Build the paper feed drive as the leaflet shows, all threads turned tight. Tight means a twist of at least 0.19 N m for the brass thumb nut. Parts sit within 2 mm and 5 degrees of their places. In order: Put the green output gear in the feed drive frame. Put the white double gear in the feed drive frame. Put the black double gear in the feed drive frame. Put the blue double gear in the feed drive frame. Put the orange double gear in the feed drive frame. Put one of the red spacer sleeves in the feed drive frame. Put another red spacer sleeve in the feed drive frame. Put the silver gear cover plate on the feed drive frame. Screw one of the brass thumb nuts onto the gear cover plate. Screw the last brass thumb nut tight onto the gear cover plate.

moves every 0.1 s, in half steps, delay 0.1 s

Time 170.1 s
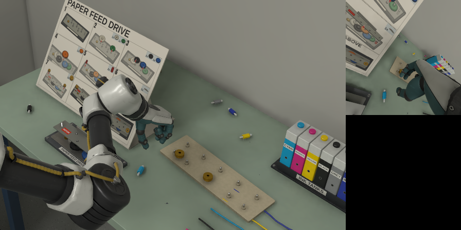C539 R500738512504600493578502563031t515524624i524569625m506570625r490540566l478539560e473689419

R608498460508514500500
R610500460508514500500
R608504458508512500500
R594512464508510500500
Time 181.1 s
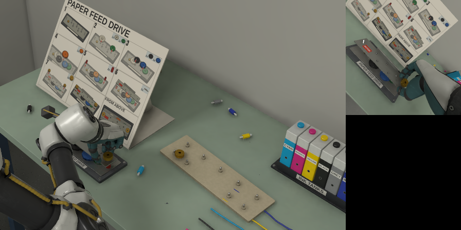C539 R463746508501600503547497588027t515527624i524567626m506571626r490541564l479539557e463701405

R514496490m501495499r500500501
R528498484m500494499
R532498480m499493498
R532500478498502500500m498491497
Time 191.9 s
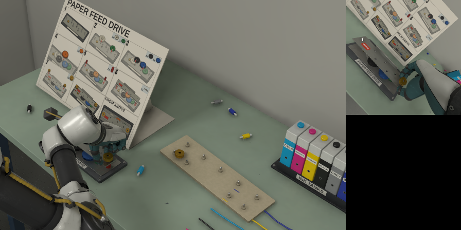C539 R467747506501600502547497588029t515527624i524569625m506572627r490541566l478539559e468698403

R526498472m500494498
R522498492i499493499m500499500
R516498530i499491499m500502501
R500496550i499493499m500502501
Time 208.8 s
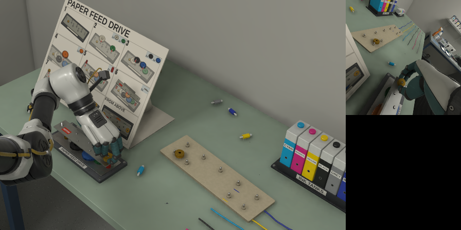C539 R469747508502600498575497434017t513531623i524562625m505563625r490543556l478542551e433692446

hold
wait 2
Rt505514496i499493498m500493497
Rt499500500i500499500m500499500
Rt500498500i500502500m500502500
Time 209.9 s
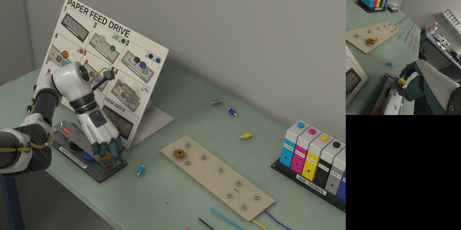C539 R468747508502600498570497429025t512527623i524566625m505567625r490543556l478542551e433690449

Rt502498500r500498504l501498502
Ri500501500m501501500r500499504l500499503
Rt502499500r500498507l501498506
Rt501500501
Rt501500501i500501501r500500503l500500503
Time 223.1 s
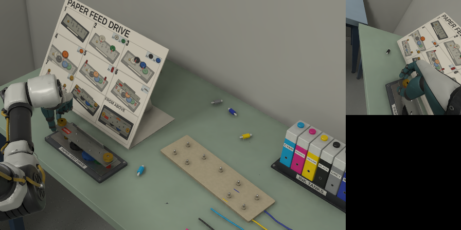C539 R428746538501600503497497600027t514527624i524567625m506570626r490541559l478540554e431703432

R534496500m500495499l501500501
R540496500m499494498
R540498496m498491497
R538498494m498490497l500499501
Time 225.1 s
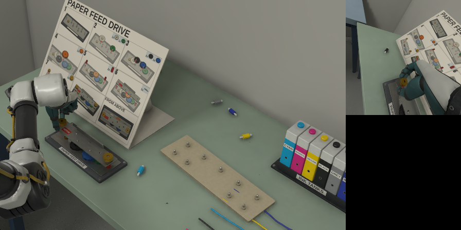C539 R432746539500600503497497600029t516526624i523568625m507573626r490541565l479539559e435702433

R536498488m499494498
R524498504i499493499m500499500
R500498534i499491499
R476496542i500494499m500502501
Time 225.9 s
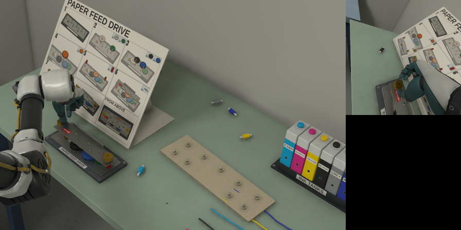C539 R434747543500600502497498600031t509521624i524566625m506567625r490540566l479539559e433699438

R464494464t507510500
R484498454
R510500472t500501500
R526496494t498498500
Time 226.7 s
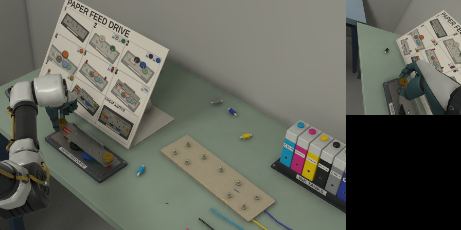C539 R432746538500600503497497600029t515526625i524568625m507573626r490541566l479539559e435702433

R536498490m500493499
R524498504i499493499m500499500
R500498534i499491499m500502501
R476496542i499493499
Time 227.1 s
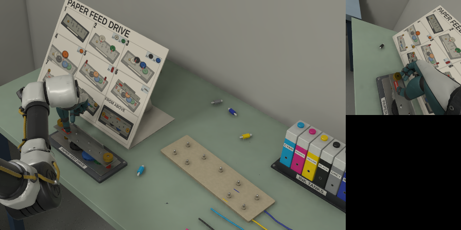C539 R439746538500600502497498600026t515526625i524570626m506565625r490541566l479539559e439701433

R462496522i500499500
R460496500i500502500
R454496500t504503500
R456496490t508506499
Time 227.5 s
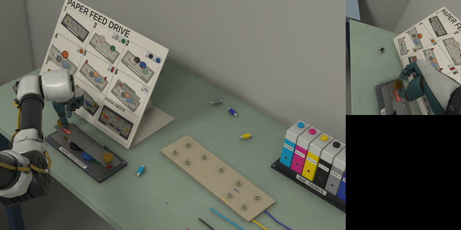C539 R434747543500600502497498600030t509521625i524566625m506567626r490541566l479539559e433699438

R462494464t508510499
R484498454
R508498470t500501500
R528496494
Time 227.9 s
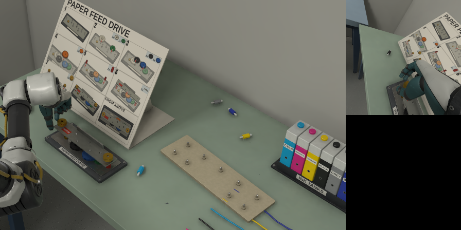C539 R427747538500600502497498600025t517528624i524567625m506567626r490541566l479539559e430703433

R534496500t498498500m500499499
R540498500
R538498496m499493497
R536498492m499492497
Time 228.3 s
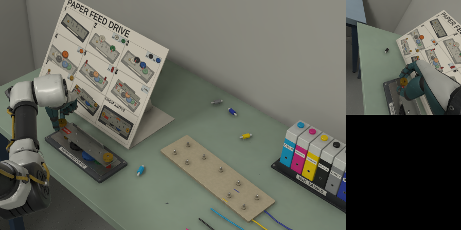C539 R432746538500600503497497600029t515526624i524568625m507573627r490541566l479539559e435702433

R536498488m499494498
R530498490i499493499m500499500
R516498492i499491499m500501501
Ri499492499m501502501
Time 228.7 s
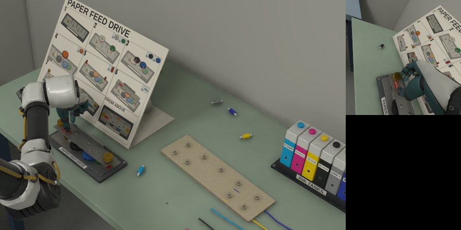C539 R439746538500600503497497600027t515526624i524571626m506565624r490541566l479539559e440701432

hold
hold
R486498526
R476498548
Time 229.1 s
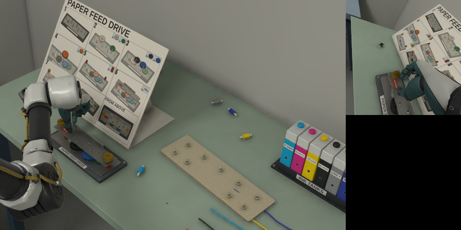C539 R440746537500600502497498600025t515526624i523565625m507567625r490541566l479539559e440701432

R464494538i501501500
R460496510i501503500
R456496500
R454494498502500500500t506505500i500503500
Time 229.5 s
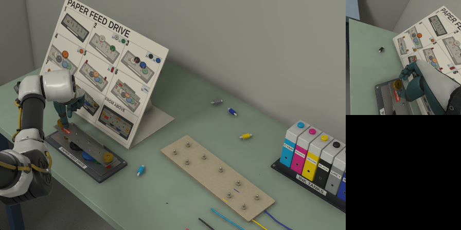C539 R434747543500600502497498600031t509521624i524565625m507567625r490541566l479539559e432699438

R458494478t509509500
R472496456t507511499
R496500460t501503500
R520496484t498499500
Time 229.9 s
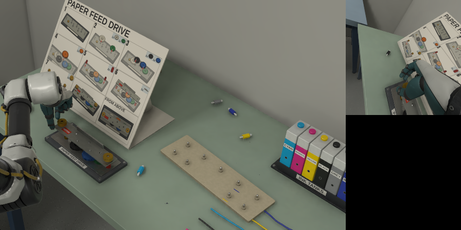C539 R427747539500600503497497600025t517527624i524567625m507567625r490541566l479539559e430702434

R532494500
R536496500m499499500
R538498498m498496499
R536498494m498493498
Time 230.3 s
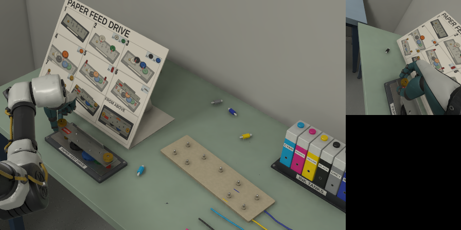C539 R431746538500600503497497600029t515527624i524567625m508573627r490541566l479539559e434702433

R536498492i500498500m499493498
R532498494m500495499
R514500518i498492499m501500500
R488498542i498491499
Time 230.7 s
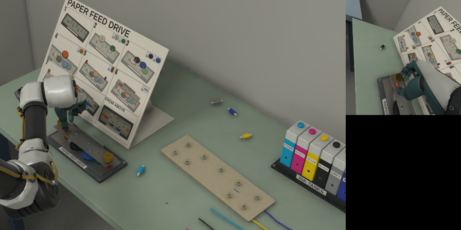C539 R438746538500600503497497600028t515526624i525573626m506565625r490541566l479539559e439701432

R466494534i499497500m500502501
R460496510i500501500
R456496498
R454496498t507504500
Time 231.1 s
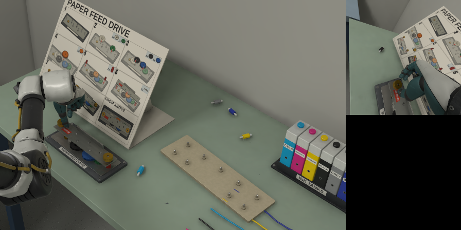C539 R435747543501600502497498600028t509523624i523566625m506567625r490541566l479539559e433699438

R458494478t509508500
R470496456t507511499
R496500458t501503499
R520496482t499500500
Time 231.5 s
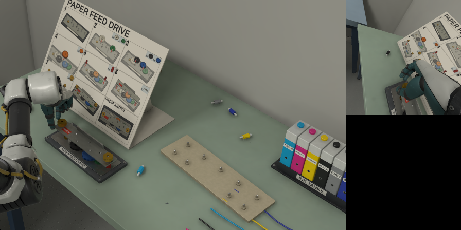C539 R427747540500600503497497600025t517527625i523567625m506567626r490541566l479539559e430702434

R534494500t498498500
R536498500
R538498498m499495498
R536498494m499493497
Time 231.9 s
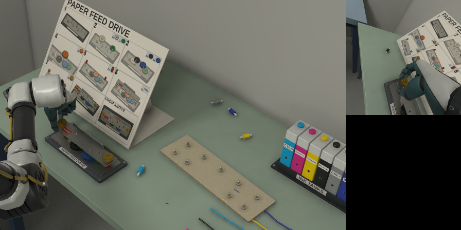C539 R431747538500600503497497600028t516527624i523567625m507573627r490541566l479539559e434702433

R536498492i500498500m499493497
R532498494
R512498518i499492499m500500501
R488498542i499492499m501502501
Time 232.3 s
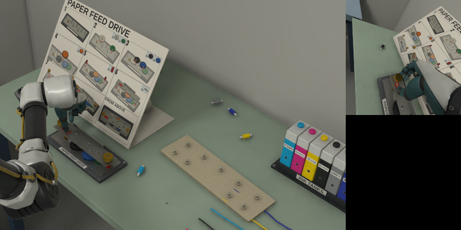C539 R438747538500600503497497600027t515527624i524573626m506565624r490541566l479539559e439701432

R468496534i500497499
R460496508i500501500
R456496498
R454496498t506504500
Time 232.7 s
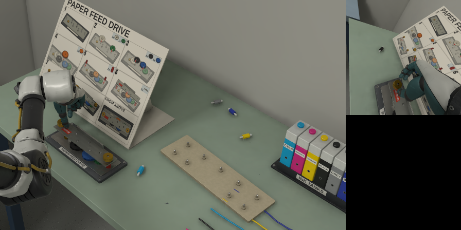C539 R435747543501600502497498600029t509523624i524565625m507567625r490541566l479539559e433699438

R458496478t508508500
R470496456t507510499
R496500460t502503500
R520496484t499500500
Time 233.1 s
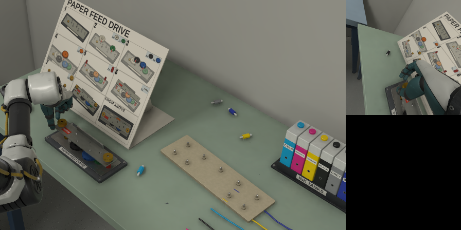C539 R427747539500600503497497600025t516527624i524567625m507567625r490541566l479539559e430702434

R532494500
R536498500t498499500
R538498498m498495499
R536498494m498493499
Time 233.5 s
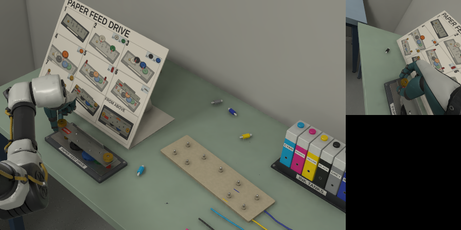C539 R431747539500600503497497600028t516527624i524567625m508572626r490541566l479539559e434702433

R536498490m499493499
R532498492i499495499
R512498518i499492499m500501500
R488498542i499491499
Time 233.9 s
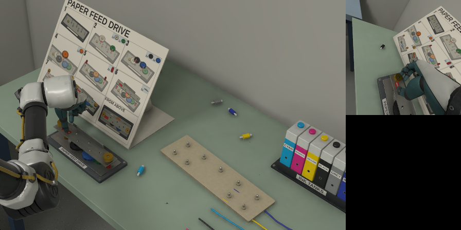C539 R438747538500600503497497600027t515527624i524573626m506565625r490541566l479539559e439701432

R466496536i500497499
R460498510i500501500
R456496498
R454494498t507504500
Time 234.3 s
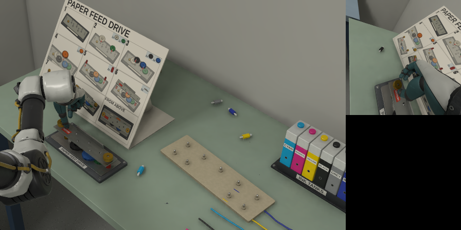C539 R435747543501600502497498600029t509522624i524565625m506567625r490541566l479539559e433699438

R458494478t509508499
R470494456t508511499
R496500458t502503500
R518496484t499500500
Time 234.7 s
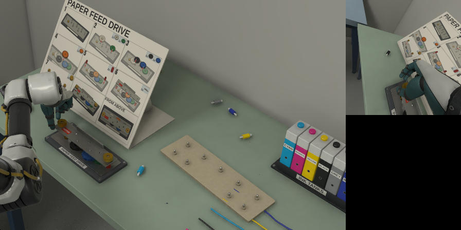C539 R427747539500600503497497600025t517527624i524567625m506567625r490541566l479539559e430702434

R532496500t497498500
R536498500
R528498496t499499500
Rm500493498
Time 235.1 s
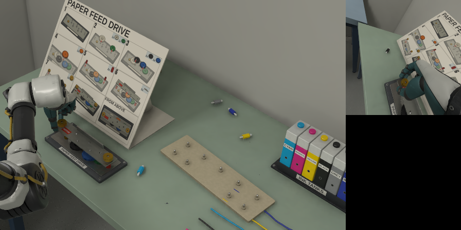C539 R431747538500600503497497600028t515527624i524567625m507573627r490541566l479539559e434702433

Rm500492498
Rm500492497
Rm499491497
R508498494m499490496
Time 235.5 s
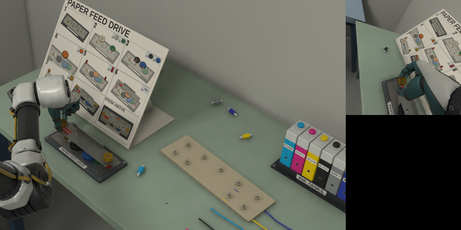C539 R433747538500600503497497600029t515526624i524569626m507572627r490541566l479539559e435702432

R520498494i499497499m500489496
R532498492m500489496
R536498490i499494499m500491497
R522498504i498491499m500497500
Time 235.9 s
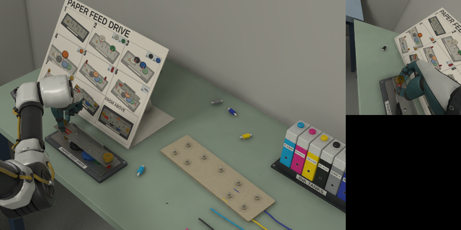C539 R437747538500600503497497600027t515526624i525574626m506562623r490541566l479539559e438701432

R500498532i498490498m500504502
R474496542i499493498m500506502
R462496522i500499500m500505502
R462498498i501503501m500503501
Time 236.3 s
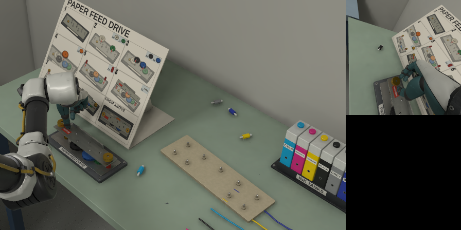C539 R437747543500600503497497600023t515526624i523564624m506564624r490541566l479539559e435698438

R462496492i501504501
R472494494502494502500t507506500
R490496492502486500500t507508499
R508498490500478500500t505508499
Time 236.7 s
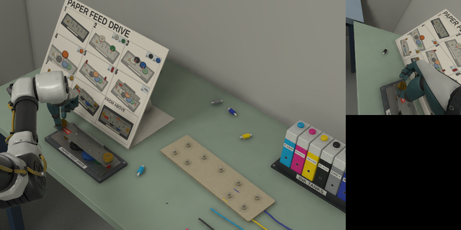C539 R431747542500600503496497600030t514522625i524567625m506567625r490541566l479539559e431700437

R516498488500476500500t502506499
R514496490500480500500
R508496492
Rt496503500
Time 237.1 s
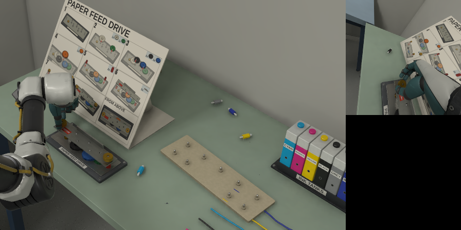C539 R433747541500600503481497598025t520528624i524567625m506567625r490541566l479539559e436699436

hold
Rt496502500
hold
Rt497501499
Rt497501499
hold
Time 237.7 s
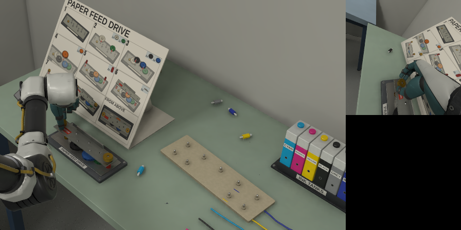C539 R433747541500600503480497598025t515527624i524567625m506567625r490541566l479539559e437699436

hold
R498496498500510500500
R498496498500518500500
R498496498500524500500t500501500
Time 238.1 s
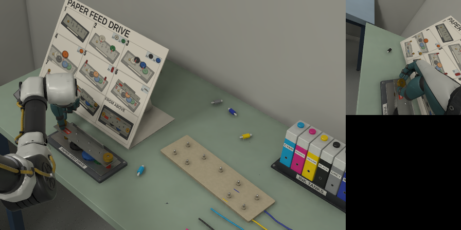C539 R433747541500600503484497599025t514527624i524567625m506567625r490541566l479539559e436699436

R494496496500524500500
R472496484500516500500t501501500
R456496472
R474496478t501499500
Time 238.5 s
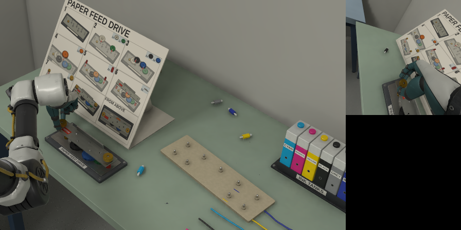C539 R430747539500600503497497600026t514527624i524567625m506569626r490541566l479539559e433701434

R508496492t501499500
R530496502m500497499
R538498500
R540498498
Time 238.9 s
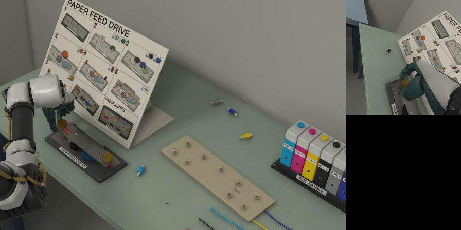C539 R430747538500600503497497600028t515527624i524567625m507572626r490541566l479539559e433702432

R538498494m499492498
R536498492m499491498
R532498494i498495499
R512498518i498491499m500501500
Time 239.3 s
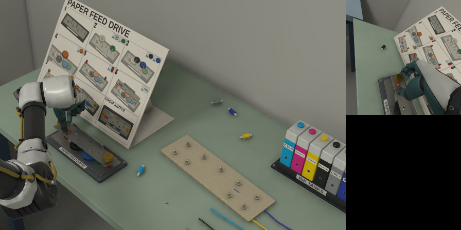C539 R438747538500600503497497600028t515527624i525574626m506565625r490541566l479539559e438701432

R488496542i499491499m500503501
R468494534i500497500
R462496508i500501500
R462496494
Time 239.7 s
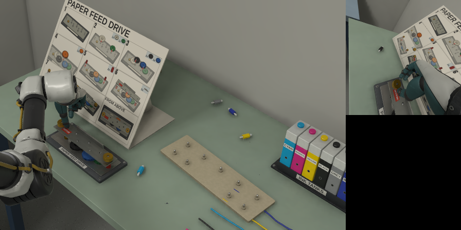C539 R436747543500600502497498600027t511524624i523565625m506567625r490541566l479539559e434698438

R466494492t507504500
R480494492502490500500t509507500
R498496492502482500500t507509499
R512498490500476500500t504507499
